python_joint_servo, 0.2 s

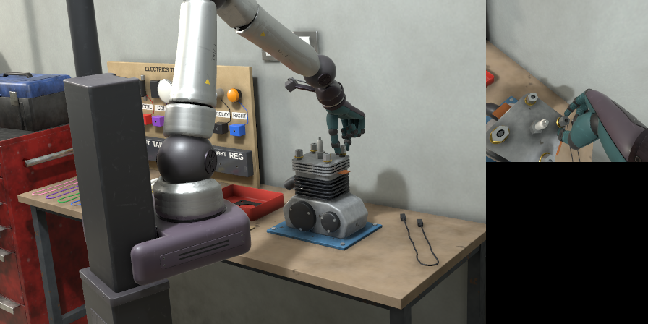R joints -32 23 -27 106 43 22 -44, 558 123 1018, -1 -1 -100, 94 33 -1, 15, tips 15 26 124, 15 68 125, 6 43 74, -10 40 66, -21 39 60. Torso joints 696. Base. Camera -523 -1169 1451, 50 82 -26, 84 -54 -7
arm.servo_j([-0.563, 0.394, -0.463, 1.857, 0.745, 0.378, -0.775])
arm.gripper.move(0.015)
arm.move_thumb(0.015, 0.026, 0.124)
arm.move_index(0.015, 0.068, 0.125)
arm.move_middle(0.006, 0.043, 0.074)
arm.move_ring(-0.010, 0.040, 0.066)
arm.move_little(-0.021, 0.039, 0.060)
torso.move(0.696)
base.move(0.000, 0.000, 0.000)

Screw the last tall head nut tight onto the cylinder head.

arm.servo_j([-0.229, 0.444, -0.205, 1.742, 0.907, 0.682, -1.422])
arm.move_index(0.015, 0.067, 0.125)
arm.move_middle(0.006, 0.044, 0.073)
arm.move_little(-0.022, 0.039, 0.060)
